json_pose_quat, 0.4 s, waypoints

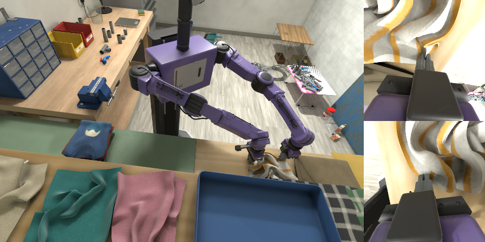R 582 120 797, 6 13 -99, 92 -38 0, 4. L 667 281 796, 0 0 -100, -86 51 0, 5. Base. Camera 762 -511 1686, -51 39 -76, 55 83 6
{"right": {"position": [0.582, 0.120, 0.797], "rotation": [0.040, -0.830, -0.554, -0.060], "gripper": 0.004}, "left": {"position": [0.667, 0.281, 0.796], "rotation": [0.002, -0.496, 0.868, 0.000], "gripper": 0.005}, "base": [0.000, 0.000, 0.000]}

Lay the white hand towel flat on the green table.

{"right": {"position": [0.551, 0.068, 0.923], "rotation": [0.040, -0.845, -0.526, -0.089], "gripper": 0.000}, "left": {"position": [0.650, 0.264, 0.924], "rotation": [0.044, -0.529, 0.847, -0.011], "gripper": 0.000}}
